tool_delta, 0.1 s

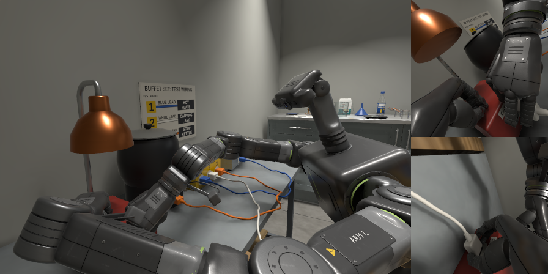R -163 331 480, -44 86 24, -46 1 -89, 27, tips 21 26 124, 24 69 126, 6 67 125, -10 43 56, -22 42 51. L -235 285 463, -11 87 49, 20 50 -84, 0, tips 16 -48 122, 25 -52 126, 6 -49 124, -10 -42 59, -21 -41 54. Base. Camera 379, 0 17 98, 100 2 0

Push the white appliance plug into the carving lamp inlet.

R514503492501500502502t500499500i500502500m500501500r500499500l500500500 L501503504500500500501t499497500i498506498m500502499r500501502l500501501
